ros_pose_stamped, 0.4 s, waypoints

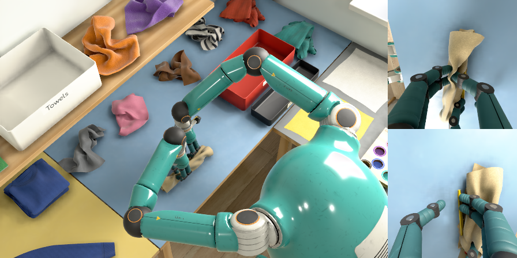R 531 17 27, -1 0 -100, -100 -3 1, 25, tips 0 -22 145, 12 20 147, -12 21 147. L 478 117 43, 1 0 -100, 100 0 1, 0, tips 0 5 144, 12 -8 146, -12 -7 145. Base. Camera -194 726 1614, 39 -41 -82, -76 -65 -4
right_pose: {position: {x: 0.5306, y: 0.0170, z: 0.0272}, orientation: {x: 0.718, y: -0.696, z: -0.004, w: 0.003}}
right_gripper: {position: 0.0253}
right_thumb: {thumb_x: 0.0000, thumb_y: -0.0219, thumb_z: 0.1453}
right_index: {index_x: 0.0115, index_y: 0.0204, index_z: 0.1467}
right_middle: {middle_x: -0.0115, middle_y: 0.0206, middle_z: 0.1467}
left_pose: {position: {x: 0.4779, y: 0.1170, z: 0.0428}, orientation: {x: 0.708, y: 0.706, z: 0.004, w: 0.005}}
left_gripper: {position: 0.0000}
left_thumb: {thumb_x: 0.0000, thumb_y: 0.0054, thumb_z: 0.1435}
left_index: {index_x: 0.0115, index_y: -0.0081, index_z: 0.1458}
left_middle: {middle_x: -0.0115, middle_y: -0.0074, middle_z: 0.1451}
base: {forward: 0.0000, left: 0.0000, turn_left: 0.000}

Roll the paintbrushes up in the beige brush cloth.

right_pose: {position: {x: 0.5203, y: 0.0166, z: 0.0275}, orientation: {x: 0.718, y: -0.696, z: -0.004, w: 0.003}}
right_thumb: {thumb_x: 0.0000, thumb_y: -0.0222, thumb_z: 0.1461}
right_index: {index_x: 0.0115, index_y: 0.0206, index_z: 0.1461}
right_middle: {middle_x: -0.0115, middle_y: 0.0207, middle_z: 0.1461}
left_pose: {position: {x: 0.4780, y: 0.1169, z: 0.0427}, orientation: {x: 0.708, y: 0.706, z: 0.004, w: 0.004}}
left_thumb: {thumb_x: 0.0000, thumb_y: -0.0031, thumb_z: 0.1395}
left_index: {index_x: 0.0115, index_y: -0.0002, index_z: 0.1426}
left_middle: {middle_x: -0.0115, middle_y: -0.0007, middle_z: 0.1422}
